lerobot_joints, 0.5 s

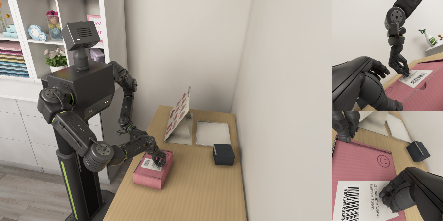R joints 61 13 -101 90 45 -48 32, 411 93 86, -7 -12 -99, 49 86 -14, 0, tips 11 36 102, 19 40 105, 3 40 105, -11 42 102, -23 44 91. L joints -27 53 -51 123 -90 -50 121, 288 154 122, 63 -24 -73, -74 8 -67, 60, tips 12 -3 105, 18 -75 105, 4 -75 105, -10 -76 102, -23 -77 91. Torso joints 861. Base. Camera 870 -750 979, -38 78 -50, 89 46 3
{"right_j1.pos": 61.1, "right_j2.pos": 12.6, "right_j3.pos": -101.4, "right_j4.pos": 90.1, "right_j5.pos": 44.8, "right_j6.pos": -48.1, "right_j7.pos": 32.4, "right_grip.pos": 0, "right_thumb_x.pos": 10.8, "right_thumb_y.pos": 36.0, "right_thumb_z.pos": 101.9, "right_index_x.pos": 19.3, "right_index_y.pos": 39.6, "right_index_z.pos": 104.7, "right_middle_x.pos": 2.6, "right_middle_y.pos": 40.5, "right_middle_z.pos": 104.6, "right_ring_x.pos": -10.8, "right_ring_y.pos": 42.1, "right_ring_z.pos": 102.4, "right_little_x.pos": -22.6, "right_little_y.pos": 43.7, "right_little_z.pos": 91.2, "left_j1.pos": -26.6, "left_j2.pos": 53.3, "left_j3.pos": -50.9, "left_j4.pos": 122.9, "left_j5.pos": -89.9, "left_j6.pos": -50.1, "left_j7.pos": 120.6, "left_grip.pos": 74, "left_thumb_x.pos": 12.1, "left_thumb_y.pos": -2.7, "left_thumb_z.pos": 104.6, "left_index_x.pos": 18.0, "left_index_y.pos": -75.3, "left_index_z.pos": 105.3, "left_middle_x.pos": 3.6, "left_middle_y.pos": -75.2, "left_middle_z.pos": 105.3, "left_ring_x.pos": -10.4, "left_ring_y.pos": -75.9, "left_ring_z.pos": 102.4, "left_little_x.pos": -23.1, "left_little_y.pos": -77.0, "left_little_z.pos": 91.0, "t1.pos": 861.2, "forward.pos": 0.0, "left.pos": 0.0, "turn_left.pos": 0.0}

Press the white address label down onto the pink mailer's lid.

{"right_j1.pos": 60.9, "right_j2.pos": 12.5, "right_j3.pos": -101.6, "right_j4.pos": 89.8, "right_j5.pos": 44.8, "right_j6.pos": -47.9, "right_j7.pos": 32.2, "right_grip.pos": 0, "right_thumb_x.pos": 11.1, "right_thumb_y.pos": 36.6, "right_thumb_z.pos": 101.8, "right_index_x.pos": 19.9, "right_index_y.pos": 41.1, "right_index_z.pos": 104.9, "right_middle_x.pos": 2.3, "right_middle_y.pos": 41.9, "right_middle_z.pos": 105.4, "right_ring_x.pos": -9.9, "right_ring_y.pos": 42.1, "right_ring_z.pos": 102.3, "right_little_x.pos": -22.7, "right_little_y.pos": 43.8, "right_little_z.pos": 91.2, "left_j1.pos": -25.0, "left_j2.pos": 46.9, "left_j3.pos": -48.3, "left_j4.pos": 118.7, "left_j5.pos": -77.1, "left_j6.pos": -51.0, "left_j7.pos": 104.8, "left_grip.pos": 74, "left_thumb_x.pos": 12.2, "left_thumb_y.pos": -3.3, "left_thumb_z.pos": 104.6, "left_index_x.pos": 18.0, "left_index_y.pos": -75.0, "left_index_z.pos": 105.2, "left_middle_x.pos": 3.7, "left_middle_y.pos": -74.8, "left_middle_z.pos": 105.3, "left_ring_x.pos": -10.4, "left_ring_y.pos": -75.5, "left_ring_z.pos": 102.4, "left_little_x.pos": -23.2, "left_little_y.pos": -77.2, "left_little_z.pos": 91.2, "t1.pos": 860.9, "forward.pos": 0.0, "left.pos": 0.0, "turn_left.pos": 0.0}
